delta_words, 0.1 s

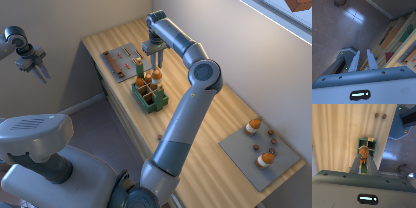R 7 725 718, 0 100 0, -85 0 -52, 25. L -576 775 677, 0 100 0, 35 0 94, 24. Base. Camera 1034, 0 83 56, 100 0 0

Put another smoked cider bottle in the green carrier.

R left 52 down 5 away 4 tipaway 0 close 25 L right 0 B500500500
